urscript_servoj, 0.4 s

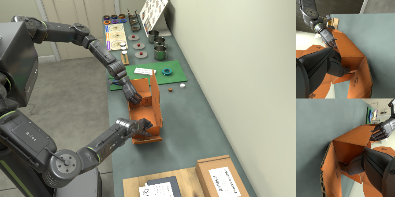R joints 49 37 -78 88 51 -30 -57, 567 -94 22, 68 -9 -73, -8 98 -20, 0, tips 12 34 104, 16 45 105, 4 44 106, -10 42 101, -23 42 91. L joints 53 46 -82 98 59 -27 -43, 527 104 45, 53 1 -85, -3 100 0, 0, tips 12 -34 104, 19 -43 106, 3 -45 105, -11 -40 102, -23 -41 92. Torso joints 831. Base. Camera 493 -759 889, 8 72 -69, 99 -13 -2
servoj([0.8606, 0.6523, -1.3634, 1.5406, 0.8886, -0.5312, -0.9932]) # right
rq_move(255) # right
set_thumb([0.012, 0.034, 0.104]) # right
set_index([0.016, 0.045, 0.105]) # right
set_middle([0.004, 0.044, 0.106]) # right
set_ring([-0.010, 0.042, 0.101]) # right
set_little([-0.023, 0.042, 0.091]) # right
servoj([0.9165, 0.7954, -1.4360, 1.7091, 1.0240, -0.4755, -0.7476]) # left
rq_move(255) # left
set_thumb([0.012, -0.034, 0.104]) # left
set_index([0.019, -0.043, 0.106]) # left
set_middle([0.003, -0.045, 0.105]) # left
set_ring([-0.011, -0.040, 0.102]) # left
set_little([-0.023, -0.041, 0.092]) # left
set_torso([0.831])
set_base([0.000, 0.000, 0.0000])

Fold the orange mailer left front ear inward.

servoj([0.7541, 0.6327, -1.2864, 1.5814, 0.5305, -0.5483, -0.8302]) # right
set_thumb([0.016, 0.051, 0.097]) # right
set_index([0.016, 0.034, 0.101]) # right
set_middle([0.004, 0.041, 0.105]) # right
set_ring([-0.010, 0.040, 0.100]) # right
servoj([0.9147, 0.7922, -1.4398, 1.6998, 1.0264, -0.4705, -0.7548]) # left
set_thumb([0.019, -0.057, 0.093]) # left
set_index([0.016, -0.027, 0.098]) # left
set_middle([0.004, -0.037, 0.101]) # left
set_ring([-0.010, -0.038, 0.101]) # left
set_little([-0.024, -0.041, 0.092]) # left
set_base([0.000, 0.000, -0.0004])
